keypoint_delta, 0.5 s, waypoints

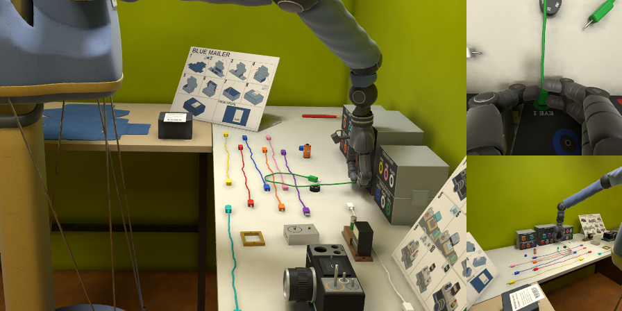R 379 613 1670, 7 99 7, -4 -7 100, 5, tips 0 -17 160, 15 6 160, -15 14 160. Base. Camera 640, 1 31 95, 100 -3 0

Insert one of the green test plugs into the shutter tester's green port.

R499500500500500506501500496t500529478i500477485m500476485 B501500500
